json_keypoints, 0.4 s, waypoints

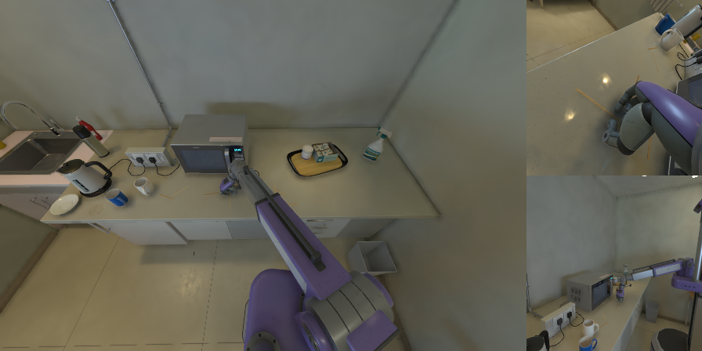R 572 409 2, 4 -19 -98, -19 96 -20, 3, tips 18 32 104, 18 63 105, 6 36 87, -9 31 78, -19 32 70. Base. Camera 31 178 879, 62 5 -78, 8 -100 0
{"arm": {"points": [567.4, 431.9, 120.0, 574.1, 397.9, 4.5, 569.7, 420.0, 0.0], "thumb": [17.8, 31.9, 103.8], "index": [18.1, 63.3, 105.0], "middle": [6.4, 36.5, 86.9], "ring": [-8.8, 31.3, 78.0], "little": [-18.6, 31.9, 70.2]}, "base": [0.0, 0.0, 0.000]}

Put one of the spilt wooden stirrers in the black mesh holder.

{"arm": {"points": [565.3, 433.7, 110.0, 572.1, 399.1, -5.4, 567.4, 422.4, -10.1], "thumb": [17.0, 32.3, 104.4], "index": [17.9, 65.4, 106.0], "middle": [6.2, 35.5, 86.6], "ring": [-9.2, 30.9, 78.0], "little": [-18.2, 32.4, 70.9]}}
